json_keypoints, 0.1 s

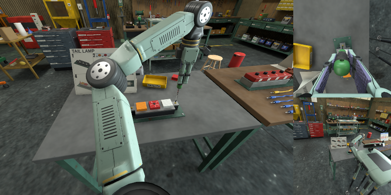R 692 -229 220, 2 0 -100, -99 10 -2, 31. Base. Head -7 40. Camera 240 -10 495, 76 -9 -64, -11 -99 0
{"arm": {"points": [689.1, -229.3, 340.1, 716.9, -231.8, 220.7, 666.3, -226.8, 219.6]}, "base": [0.0, 0.0, 0.000], "head": [-0.115, 0.700]}

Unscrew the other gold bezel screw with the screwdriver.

{"arm": {"points": [688.7, -227.4, 339.9, 709.9, -242.3, 220.4, 672.1, -214.9, 219.4]}}
